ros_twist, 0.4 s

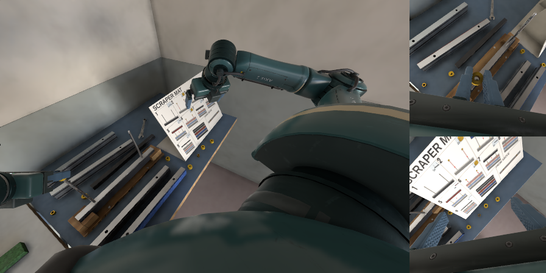R 449 -364 307, 50 -15 -85, -30 -96 0, 110. L 519 108 236, 51 -43 -74, -65 -76 0, 19. Base. Camera 90 -54 605, 53 -46 -71, -66 -75 0

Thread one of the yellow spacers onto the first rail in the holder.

right_twist: {linear: {x: 0.000, y: 0.000, z: 0.000}, angular: {x: 0.00, y: 0.00, z: 0.00}}
right_gripper: {position: 0.110}
left_twist: {linear: {x: 0.001, y: -0.001, z: -0.020}, angular: {x: 0.00, y: 0.00, z: 0.00}}
left_gripper: {position: 0.014}
cmd_vel: {linear: {x: 0.000, y: 0.000}, angular: {z: 0.000}}
